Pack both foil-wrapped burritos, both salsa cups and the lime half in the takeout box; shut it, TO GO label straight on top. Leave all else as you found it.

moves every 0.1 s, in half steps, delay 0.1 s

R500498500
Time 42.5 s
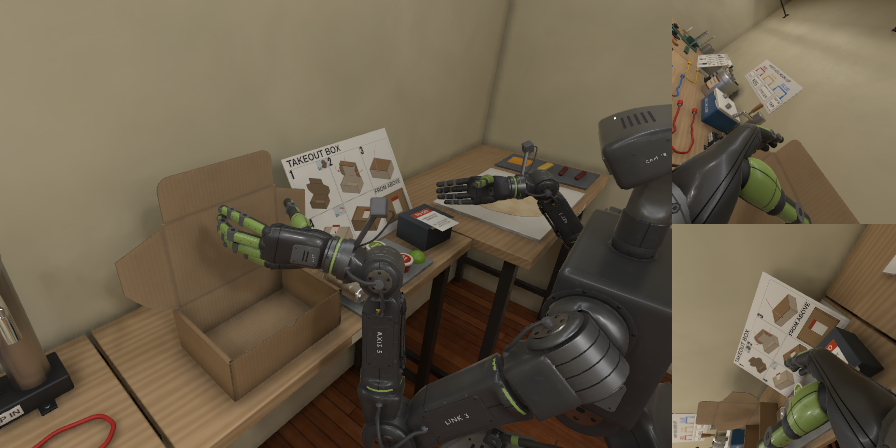C529 R579603486413488453452539579096t515488623i521606624m504606625r487607622l472604602e684656482 L468575395440486579578514561096t515512623i521394624m504394625r487393622l472396602e526660357

R500494500 L499496498
R499486498e500488500 L499486498e500488500
R499476498e501476497 L501474497e502476499
R501464497e501466497 L502464499e502464499
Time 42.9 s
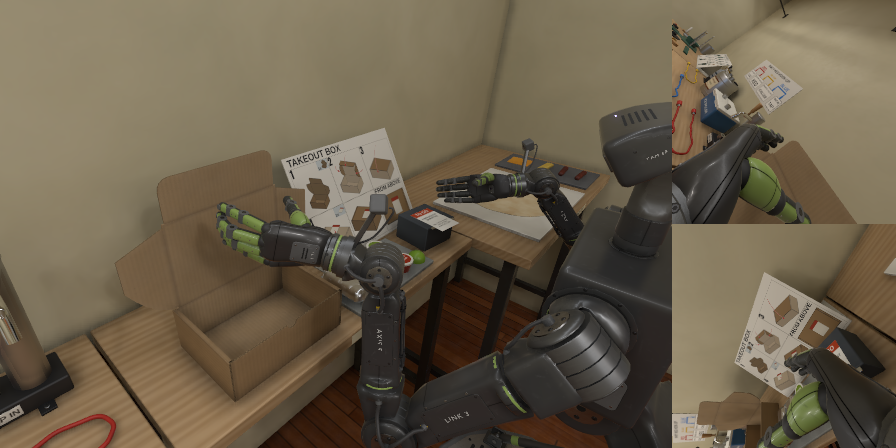C529 R579600486413488453452539579096t515488623i521606624m504606625r487607622l472604602e684653482 L468572395440486579578514561096t515512623i521394624m504394625r487393622l472396602e525657357

R502454499e499458503 L500456500e497456502
R500446500e498450511 L500446500e492450505
R500452500e497454507 L500450500e495454503
R499460498e500460500 L499458498e500460500
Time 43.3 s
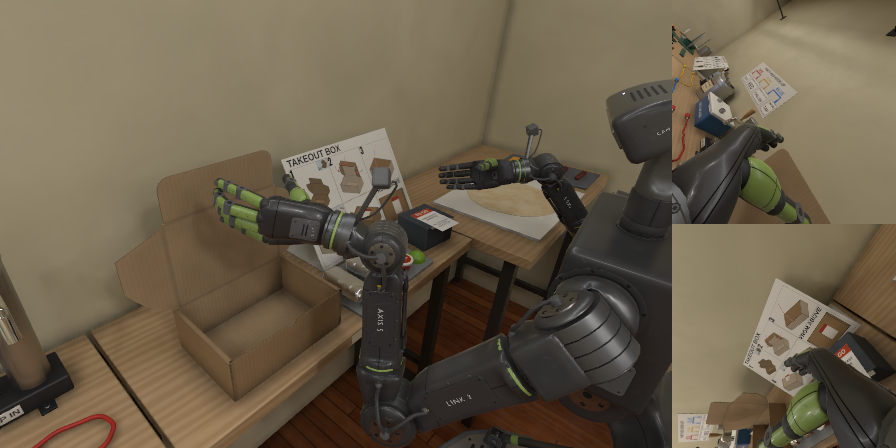C529 R579590486413488453452539579096t515488623i521606624m504606625r487607622l472604602e684643484 L468561395440486579578514561096t515512623i521394624m504394625r487393622l472396602e524647357

R501460497e502460499 L501462497e502462499
R501458497e500460500 L501460497e500462500
R500460500e499462498 L502462499e502462499
R500460500e501462497 L500460500e502462499
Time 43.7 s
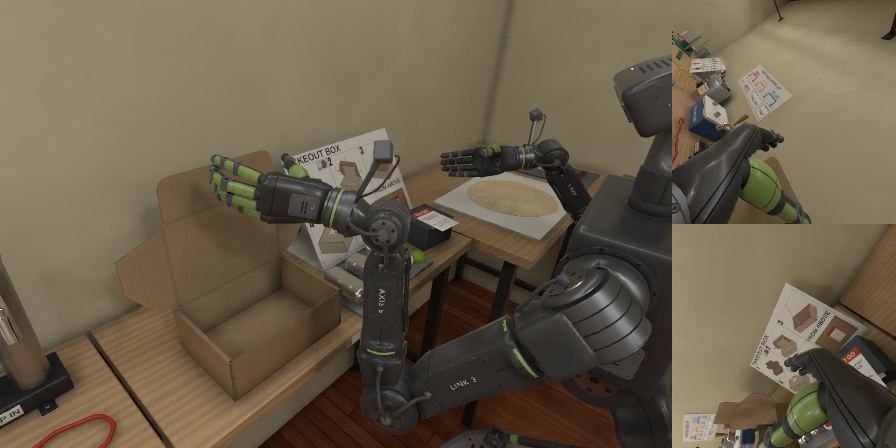C529 R579581486413488453452539579096t515488623i521606624m504606625r487607622l472604602e684634484 L468553395440486579578513561096t515512623i521394624m504394625r487393622l472396602e524638357

R502460499e501460497 L500458500e502460499
R501456497e500458500 L501456497e498458501
R501456497e498458501 L501458497e500460500
R501458497e500460500 L501458497e500460500
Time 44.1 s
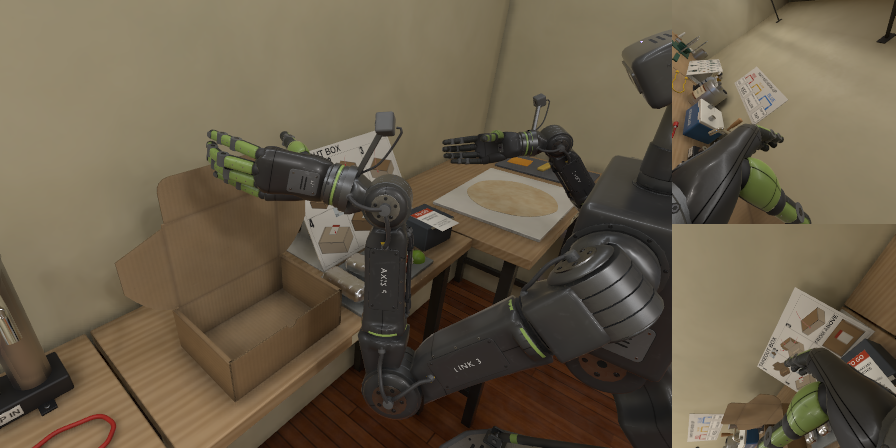C529 R579572486413488453452539579096t515488623i521606624m504606625r487607622l472604602e684625484 L468544395440486579578514561096t515512623i521394624m504394625r487393622l472396602e524629357

R500460500e500462500 L502460499e500460500
R500460500e500462500 L502460499e500462500
R501460497e501462497 L501460497e502462499
R501466497e502466492 L501466497e507466496
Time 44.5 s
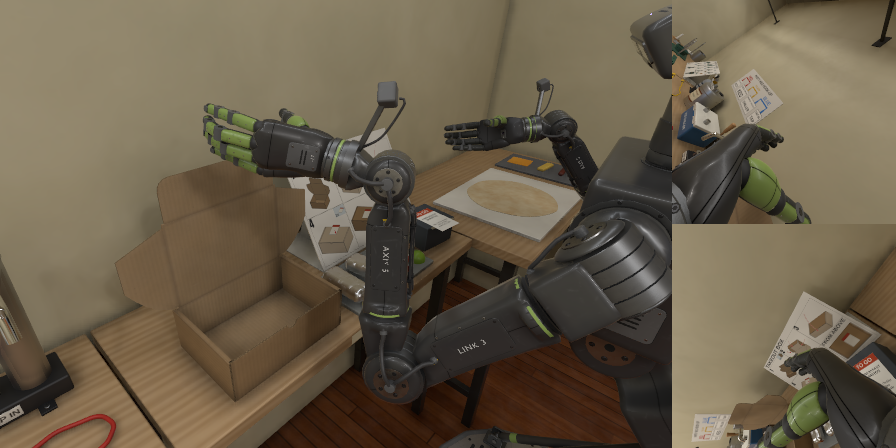C529 R579563486413488453452539578096t515488623i521606624m504606625r487607622l472604602e684616484 L468535395440486579578514561096t515512623i521394624m504394625r487393622l472396602e524620357

R501474497e504472488 L501474497e510474494
R502484499e502486492 L501486497
Re499498498
hold
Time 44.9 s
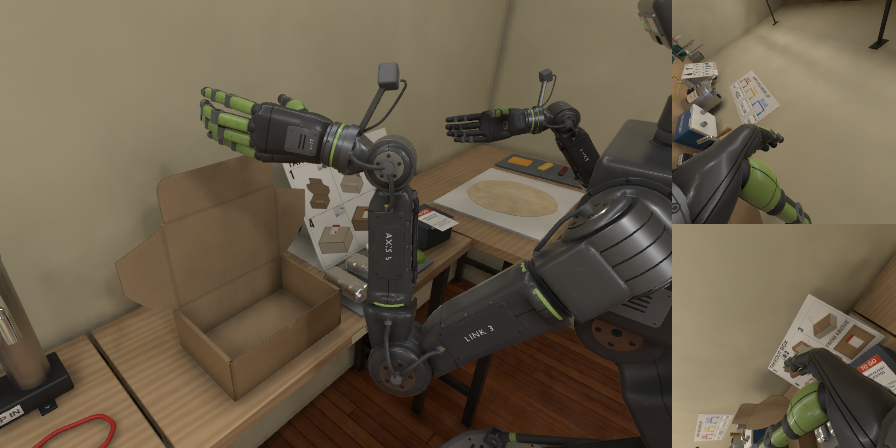C529 R579560486413488453452539578096t515488623i521606624m504606625r487607622l472604602e684613482 L468532395440486579578514561096t515512623i521394624m504394625r487393622l472396602e526617356

hold
hold
hold
B500504499
B499513498
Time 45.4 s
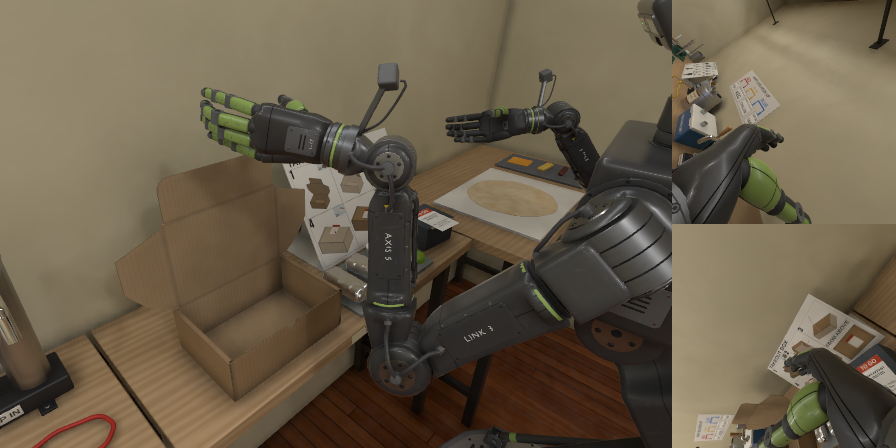C529 R579560486413488453452539578096t515488623i521606624m504606625r487607622l472604602e684613482 L468532395440486579578514561096t515512623i521394624m504394625r487393622l472396602e525617356

B499526496
B498538494
B498548492
L496500491 B498554491
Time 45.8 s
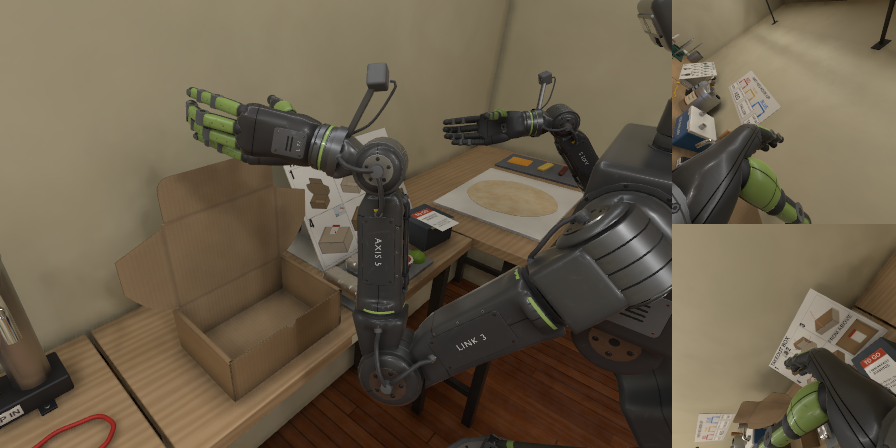C529 R573560477412488454453539579096t515488623i521606624m504606625r487607622l472604602e676612469 L461532387441486580579514560096t515512623i521394624m504394625r487393622l472396602e516617345

R501498497 B498559491
B497559491
B497557490
B498551491
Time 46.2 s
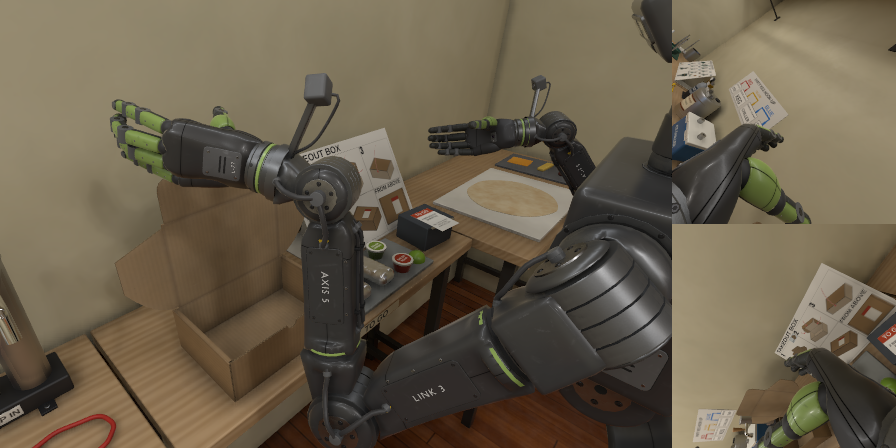C529 R560560457411488457456539581096t515488623i521606624m504606625r487607622l472604602e663613446 L445532371444486582581513558096t515512623i521394624m504394625r487393622l472396602e499617328

B498544493
B498534495
B499523496
B500511498
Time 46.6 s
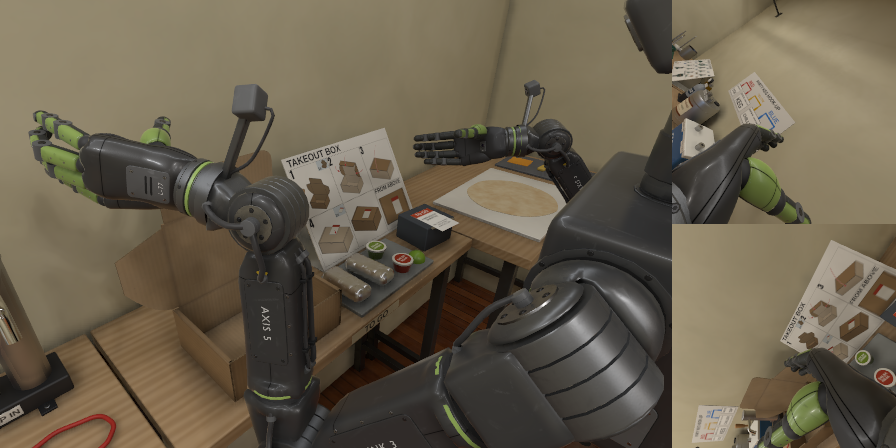C529 R550560443410488458457539582096t515488623i521606624m504606625r487607622l472604602e655613433 L433532360446486583582513556096t515512623i521394624m504394625r487393622l472396602e488617318

hold
hold
hold
hold
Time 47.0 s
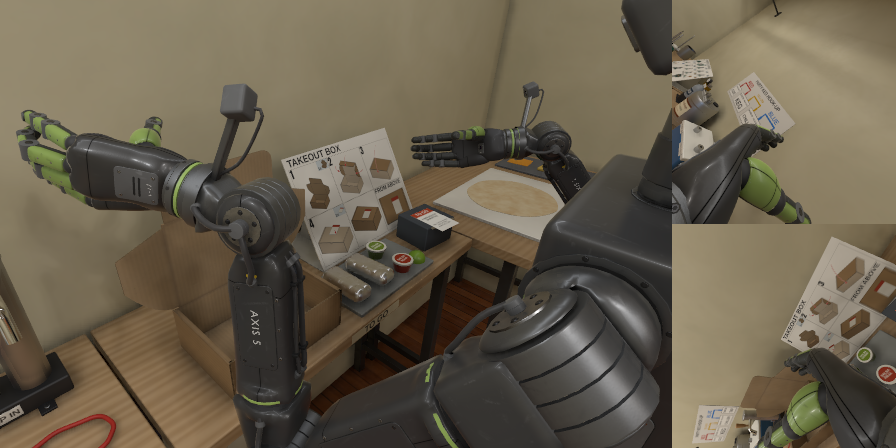C529 R550560444410488459457539581096t515488623i521606624m504606625r487607622l472604602e654613432 L434532361446486583582514556096t515512623i521394624m504394625r487393622l472396602e488617318

hold
hold
hold
hold
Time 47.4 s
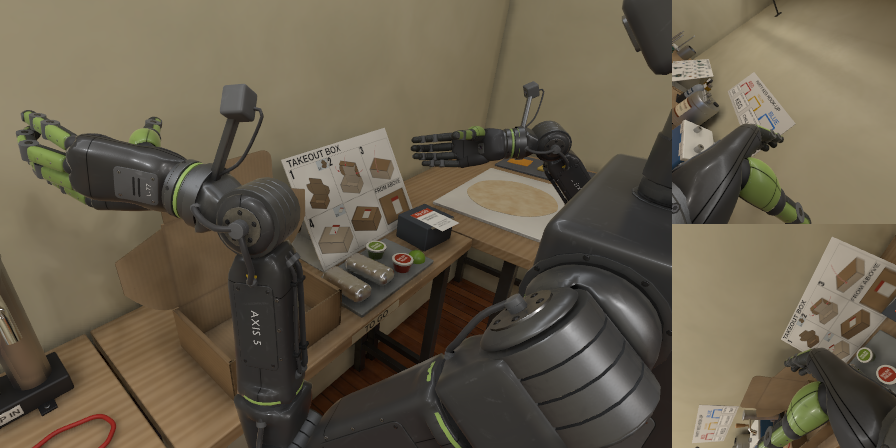C529 R550560443410488459457539582096t515488623i521606624m504606625r487607622l472604602e654613432 L433532360446486583582513556096t515512623i521394624m504394625r487393622l472396602e488617318

hold
hold
Li501500500m501500500r500516501l500505502
Li502500500r500543492l502529507
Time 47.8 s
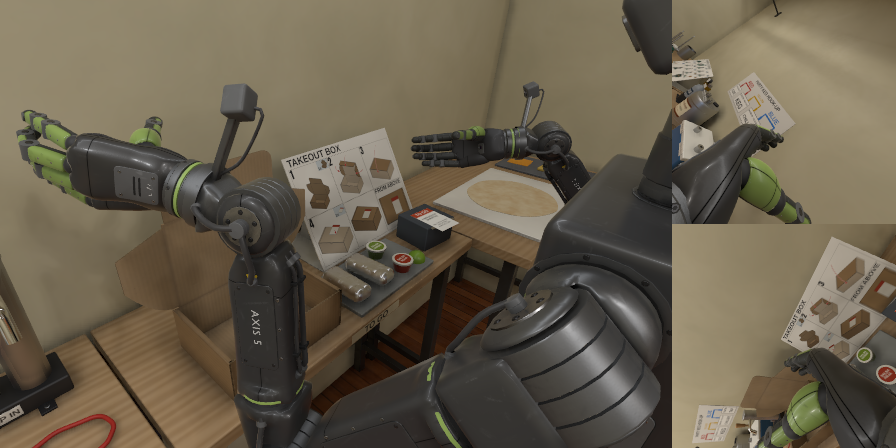C529 R550560443410488459457539582096t515488623i521606624m504606625r487607622l472604602e654613432 L433532360446486583582514556096t515512623i521394624m504394625r487393622l472396602e488617318

Lm502500500r502563465l506558492
Li502500500r503549448l507559464
Lr503524456l505535455
Lr501504479l501509468
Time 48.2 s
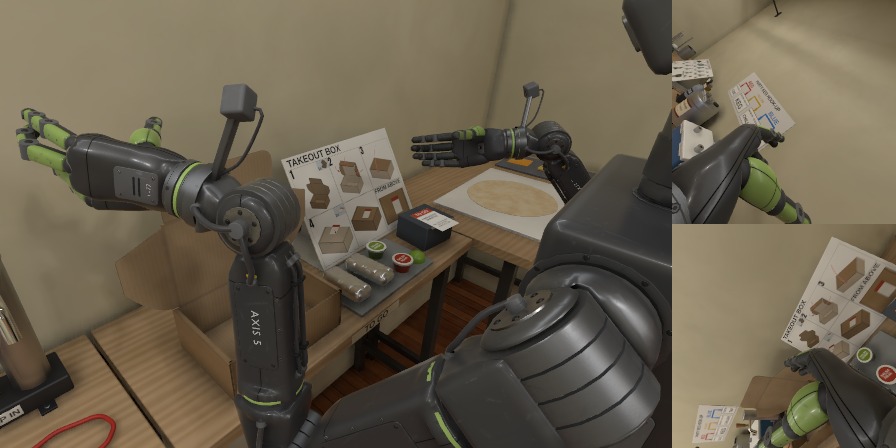C529 R550560443410488459457539582096t515488623i521606624m504606625r487607622l472604602e654613432 L433532360446486583582514556096t515512623i523395624m506394625r490459581l479460584e488617318

Ll500500488
Lr500499496l501500494
hold
Ri501500500m501500500r500484501l500495502 Lr500500498l501500498
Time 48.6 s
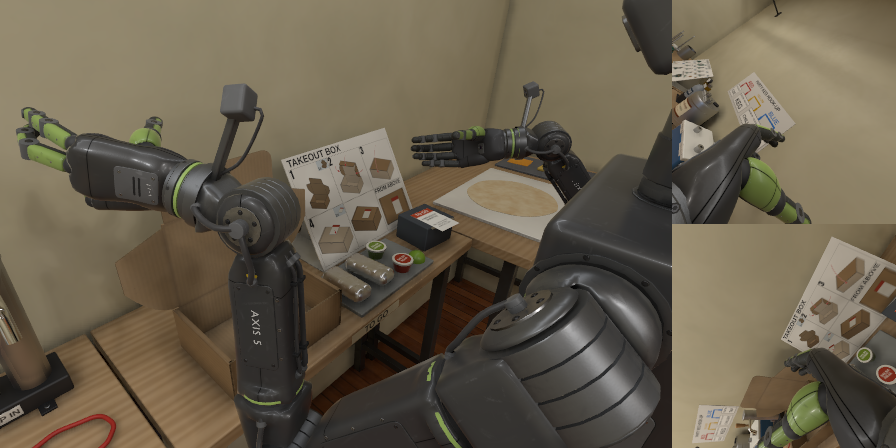C529 R550560443410488459457539582096t515488623i521606624m504606625r487607622l472604602e654613432 L433532360446486583582514556096t515512623i524395624m506394625r490460568l479462562e488617318

Ri502500500r500456492l502471507 Lr500500499l500500499
Rm502500500r502437465l506442492
Ri502500500r503451448l507441464
Rr502477456l505465455
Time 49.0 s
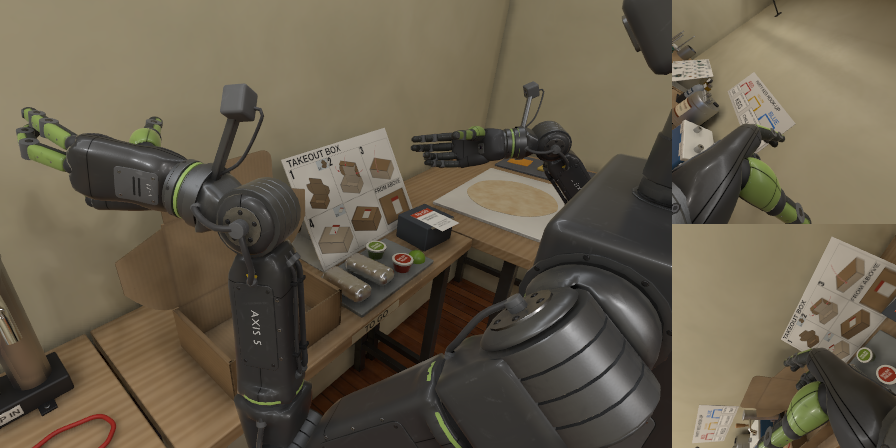C529 R550560443410488459457539582096t515488623i523605624m505606625r488551602l475560605e654613432 L433532360446486583582514556096t515512623i524395624m506394625r490460566l479461560e488617318

Rl501491465
Rr500500495l500500488
Rt500503501i500496501m500496500r500501496l501501494 Lt500497501i500504501m500504500
R498500501494498499500t500512501i500486501m500488500 L501498497497502499500t500495501i500507501m500505500
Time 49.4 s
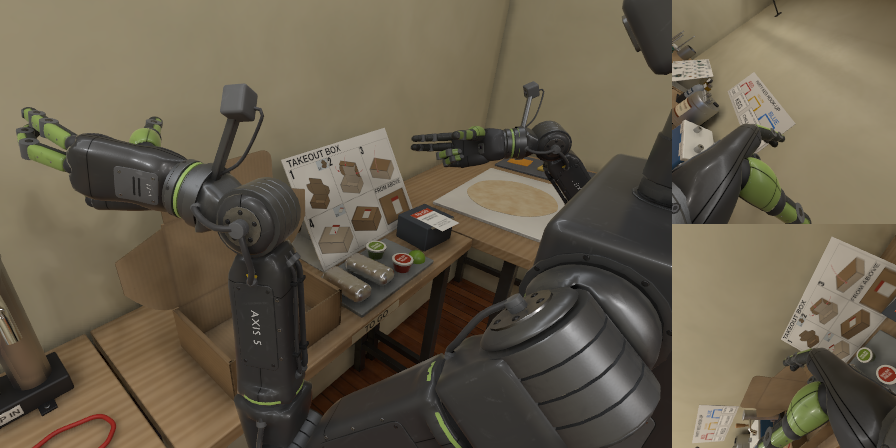C529 R550560443410488459457539582096t515488623i524605624m506606625r490540569l478538562e654613432 L433532360446486583582514556096t515512623i524395624m506394625r490460566l479461560e488617318

R498504504488494496500i500487501m500488500 L501498494492506498500m500505500
R496506505484492494500t500506500i500496500m500490500r500500499 L502496492488510496500t500495501m500505500
R495506508483490492500t500504500i500498500 L502496489484512498500t500494501i500502500m500503500r500500499l500499499
R494508509472484490500t500505501i500497500 L502498489484514498500t500498500i499500500
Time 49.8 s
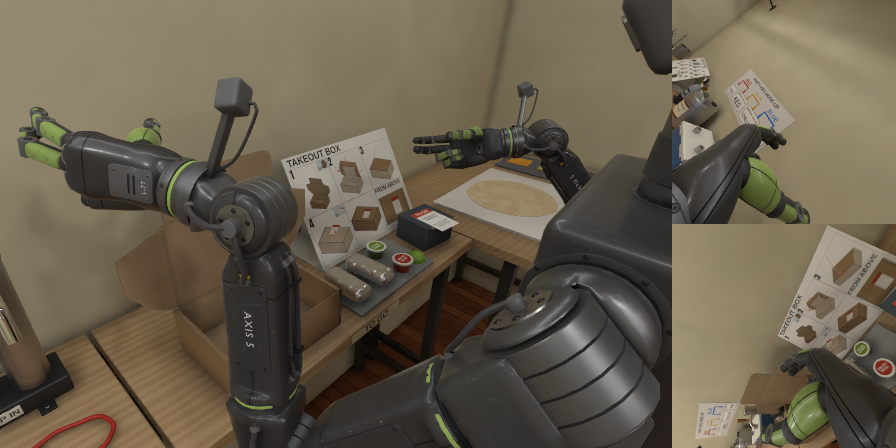C529 R549561444411487456455548575080t515499624i524594626m506593625r490540566l479540560e654610435 L433532359450493586585515550090t515506624i524402625m506400625r490460566l479461560e484614313

R492512510456476488500t500503500i500499500 L501502487484516498500i500499500
R495508508448470486500t500505500i499500500m500497500 L501504487484516501500i500499500
R500500504446468487500t500499500i500501500m501500500 L500508486484516501500r500500501l500500501
R506494501443468489500t500499500 L501510483485516503500
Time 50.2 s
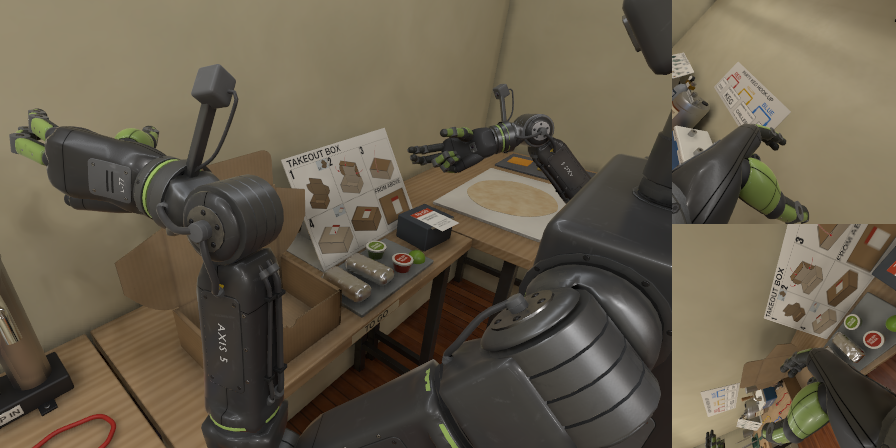C529 R548563446419478445449573545073t515504625i523592626m506591625r490540566l479540559e652606440 L434533357461504592590521538088t515505624i524401625m506401625r490460565l479461559e481611304

R507490500442472492500m500501500 L500512481486516504500
R508490502442478492500 L500514481489516505500
R506492506441484493500 L501516480490516506500
R501496509438492492500 L500520481489516509500
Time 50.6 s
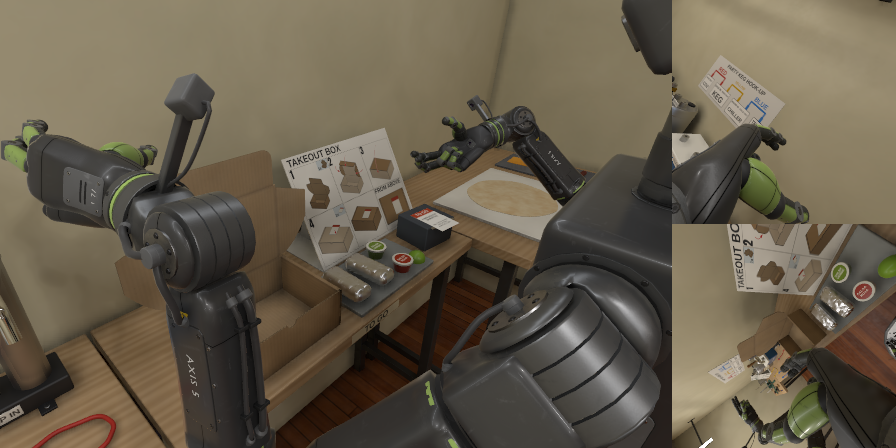C529 R550561447428458445450587498075t515502625i524592626m506592625r490540566l479540559e648606442 L434537354472512595593526524089t515505624i524401625m506401625r490460566l479461560e483612296

R493502512437500491500 L498522482489516512500
R487510513437506491500 L500522481489514512500
R483516511439512490500 L501524483491514513500
R482518509440516491500 L500524486493512514500
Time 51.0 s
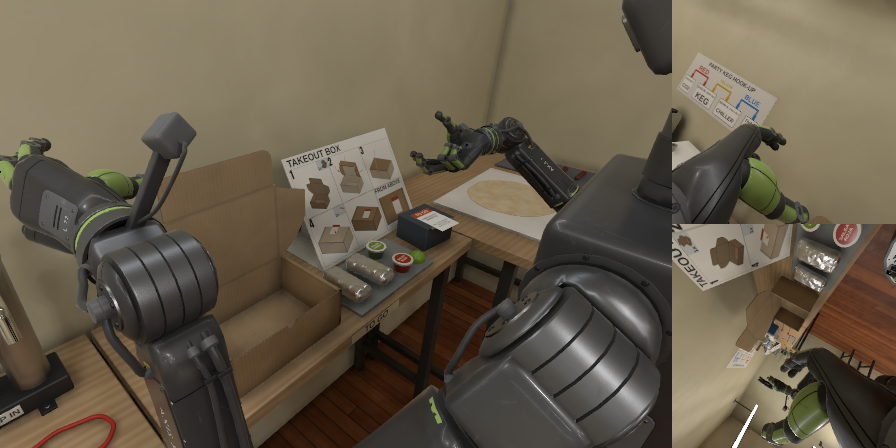C529 R547562451424441471455579458075t515502625i524592626m506592625r490540566l479540559e649610438 L434543350482518597593536510089t515505624i524401625m506401625r490460566l479461560e487615288

R479518509441518493500 L500524486491512515500
R478516507439518494500e510520475 L501524487491510515500
R480514506437518495500 L501524490492510517500
R482514505438516500500 L502522492492510517500
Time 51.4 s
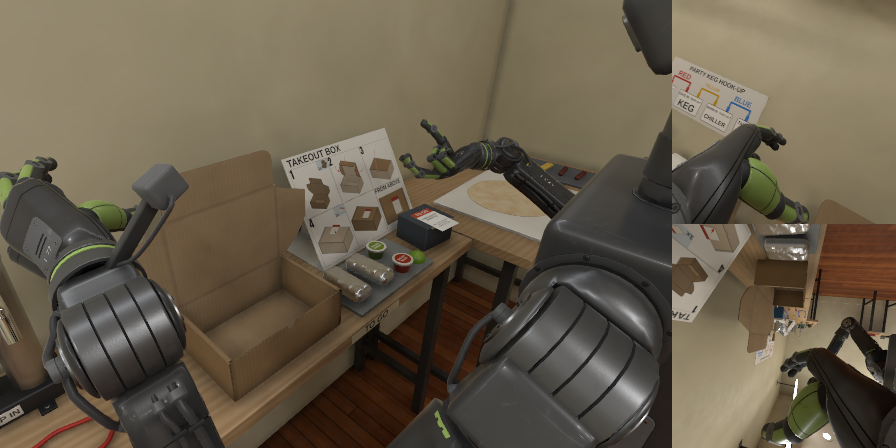C529 R542566454420441510451555432075t515502625i524592626m506592625r490540566l479540559e652614433 L434549347488523597588547500089t515505624i524401625m506401625r490460566l479461560e492618283

R483514504439516501500 L503520493494508516500
R484514505437516502500 L504520495494508516500
R487514506438514504500 L504518495493508519500
R488514508440512503500 L503520498493506519500
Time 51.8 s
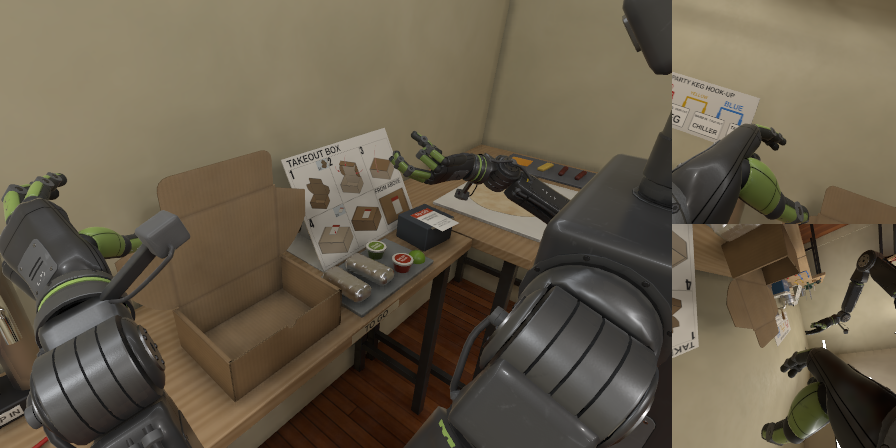C529 R538570457424454546442518421075t515502625i524592626m506592625r490540566l479540559e655613431 L434554346492527596581558491089t515505624i524401625m506401625r490460566l479461560e495620281

R488516508443512503500 L504520500495506518500
R489520509443512503500 L504518500495506518500
R489526509442512502500 L504516500493506519500
R490534511441514500500 L506516498493506519500
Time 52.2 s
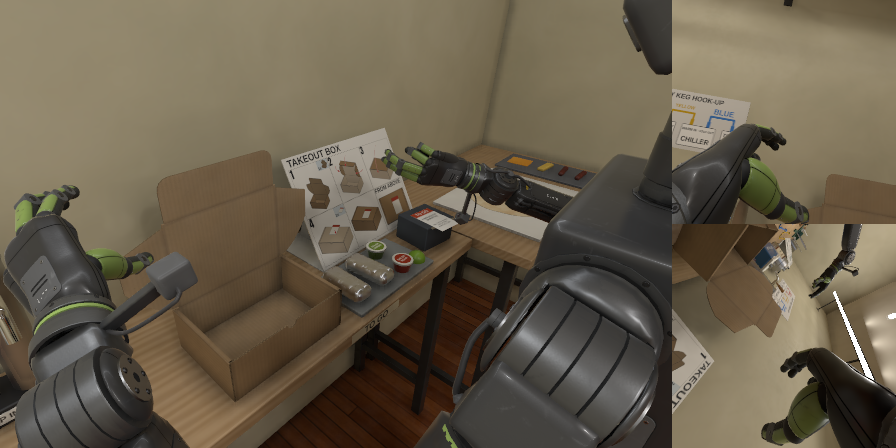C529 R535575459430478568435482427075t515502625i524592626m506592625r490540566l479540559e659602438 L435558346492530595572568485089t515505624i524401625m506401625r490460566l479461560e498623281

R490540511438516497500 L506518498493506519500
R490550511438516492500 L506518501496504519500
R489558509439516490500 L507518503496504519500
R492564505441516486500 L507518503494504520500
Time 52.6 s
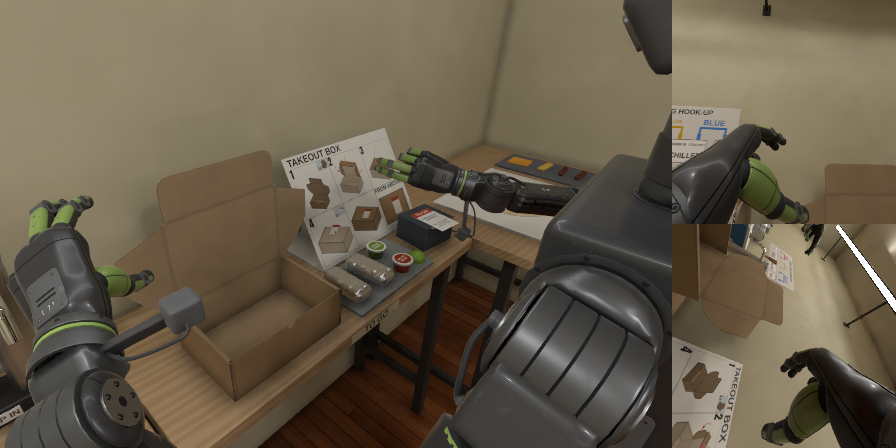C529 R533587462439515577426455450075t515502625i524592626m506592625r490540566l479540559e655596445 L436563346491533594560577479089t515505624i524401625m506401625r490460566l479461560e500625282

R496570500441516483500 L507518503495504522500
R499574498444518479500 L508518505497504521500
R504576495445520474500 L508518505497504521500
R512576492448520467500 L506518506495504522500
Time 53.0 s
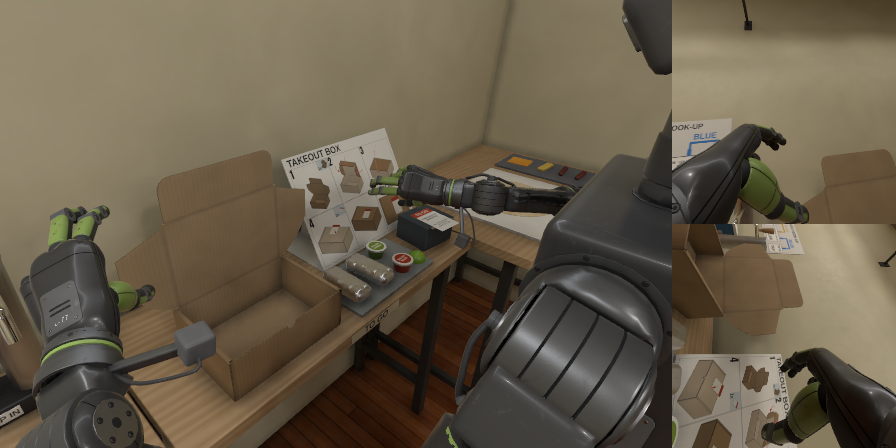C529 R532604462454556569415451483075t515502625i524592626m506592625r490540566l479540559e649596448 L437567347488534593546585475089t515505624i524401625m506401625r490460566l479461560e503627284

R519576488450520463500 L506518506495504522500
R530570488455520460500 L506514506497504518500
R540562488459522458500 L508510505499502513500
R538548490466518462500 L506504501
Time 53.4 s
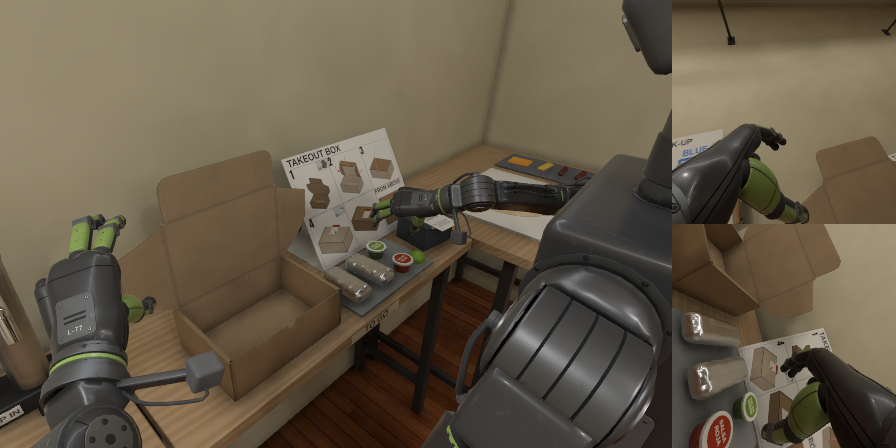C529 R538622459484586548404476511075t515502625i524592626m506592625r490540566l479540559e643596450 L438571348486535593532590471089t515505624i524401625m506401625r490460566l479461560e504629287

R531530492476514470500 L502500499499500503500
R521514496486508483500 L502498499
hold
hold
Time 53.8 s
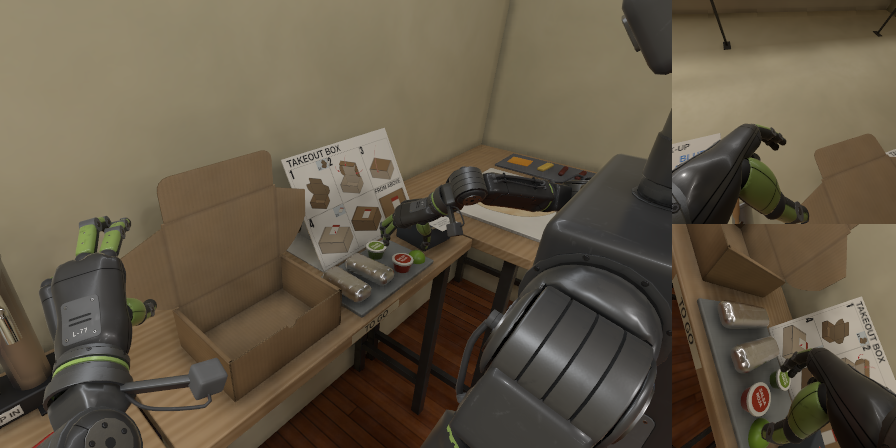C529 R545629457505594534402497522075t515502625i524592626m506592625r490540566l479540559e640596451 L438572348485535593531591471089t515505624i524401625m506401625r490460566l479461560e504629287

R502498499
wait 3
L503496498
hold
hold
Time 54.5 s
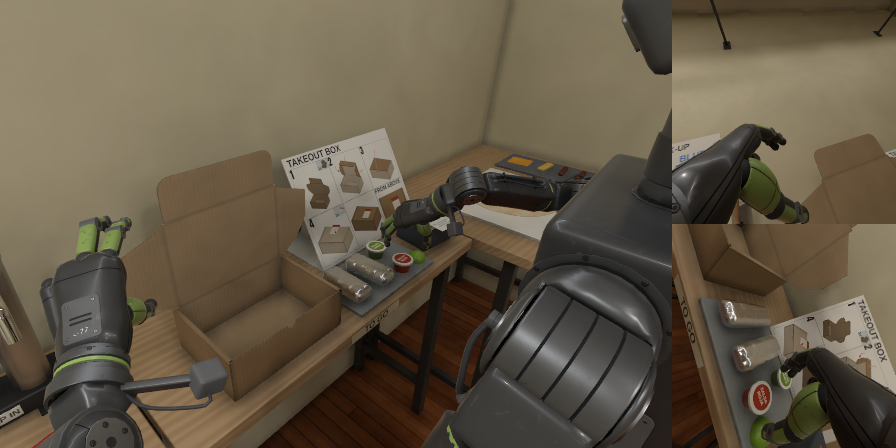C529 R545629457504594534402497522075t515502625i524592626m506592625r490540566l479540559e640596451 L438572348485535593531591471089t515505624i524401625m506401625r490460566l479461560e504629287

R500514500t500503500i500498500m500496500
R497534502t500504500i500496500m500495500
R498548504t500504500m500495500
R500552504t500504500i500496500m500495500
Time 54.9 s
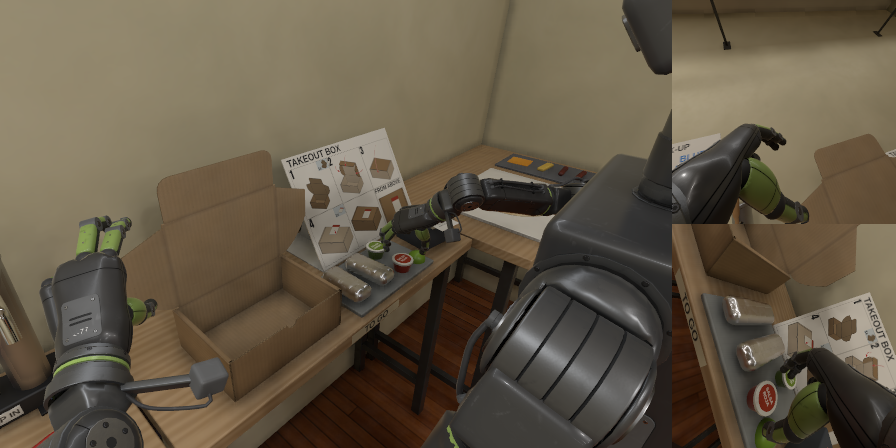C529 R544635458505594534402497522068t515505625i524589626m506587625r490540566l479540559e640599450 L438572348485535593531591471089t515505624i524401625m506401625r490460566l479461560e504629287

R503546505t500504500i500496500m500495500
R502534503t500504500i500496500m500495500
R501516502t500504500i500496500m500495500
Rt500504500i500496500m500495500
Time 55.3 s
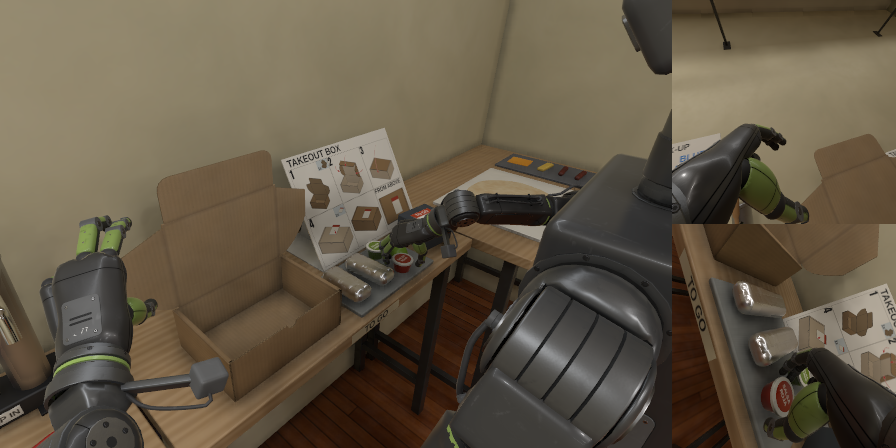C529 R544643459505594534402497522058t515509625i524584626m506581625r490540566l479540559e641601448 L438572348485535593531591471089t515505624i524401625m506401625r490460566l479461560e504629287

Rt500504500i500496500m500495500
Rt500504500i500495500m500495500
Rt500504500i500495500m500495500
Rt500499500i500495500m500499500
